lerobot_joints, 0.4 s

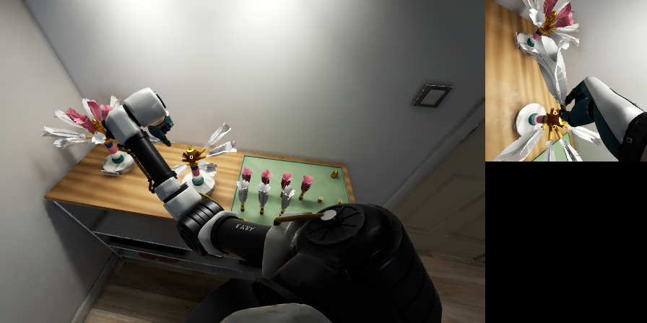R joints 43 -5 85 -23 -93 1, 599 -250 1108, -5 -24 -97, 98 -20 0, 0, tips 15 36 124, 16 57 126, 6 45 63, -10 42 56, -22 41 51. Torso joints 448. Base. Head -46 46. Camera 47 -51 1552, 49 -50 -72, -72 -70 0
{"j1.pos": 43.2, "j2.pos": -5.4, "j3.pos": 85.1, "j4.pos": -23.0, "j5.pos": -92.8, "j6.pos": 0.7, "grip.pos": 0, "thumb_x.pos": 15.2, "thumb_y.pos": 36.0, "thumb_z.pos": 124.1, "index_x.pos": 16.0, "index_y.pos": 56.5, "index_z.pos": 125.6, "middle_x.pos": 6.4, "middle_y.pos": 45.0, "middle_z.pos": 62.9, "ring_x.pos": -10.0, "ring_y.pos": 42.1, "ring_z.pos": 56.0, "little_x.pos": -21.9, "little_y.pos": 41.1, "little_z.pos": 51.2, "t1.pos": 447.9, "forward.pos": 0.0, "left.pos": 0.0, "turn_left.pos": 0.0, "pan.pos": -45.7, "tilt.pos": 45.9}

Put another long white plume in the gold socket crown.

{"j1.pos": 43.3, "j2.pos": -5.0, "j3.pos": 84.9, "j4.pos": -22.6, "j5.pos": -92.7, "j6.pos": 0.8, "grip.pos": 0, "thumb_x.pos": 16.8, "thumb_y.pos": 46.8, "thumb_z.pos": 121.1, "index_x.pos": 17.9, "index_y.pos": 44.9, "index_z.pos": 121.6, "middle_x.pos": 6.3, "middle_y.pos": 45.0, "middle_z.pos": 62.7, "ring_x.pos": -10.1, "ring_y.pos": 42.3, "ring_z.pos": 55.8, "little_x.pos": -21.4, "little_y.pos": 41.1, "little_z.pos": 51.2, "t1.pos": 447.8, "forward.pos": -2.4, "left.pos": 8.8, "turn_left.pos": -0.1, "pan.pos": -45.7, "tilt.pos": 45.9}
